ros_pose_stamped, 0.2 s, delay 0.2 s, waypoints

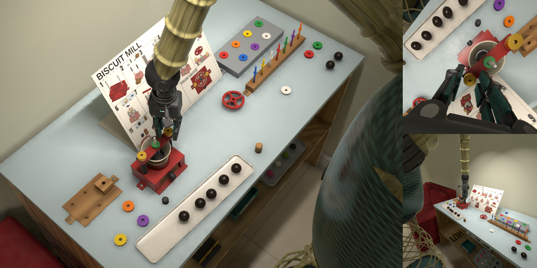R 672 -20 960, 0 1 -100, 90 43 0, 34. Base. Camera 146 552 2062, 33 -46 -83, -81 -58 0
pose: {position: {x: 0.6716, y: -0.0200, z: 0.9596}, orientation: {x: -0.532, y: -0.847, z: -0.002, w: 0.003}}
gripper: {position: 0.0345}
base: {forward: 0.0000, left: 0.0000, turn_left: 0.000}

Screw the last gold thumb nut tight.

pose: {position: {x: 0.6718, y: -0.0204, z: 0.9712}, orientation: {x: -0.526, y: -0.850, z: -0.002, w: 0.003}}
base: {forward: 0.0001, left: -0.0001, turn_left: 0.000}
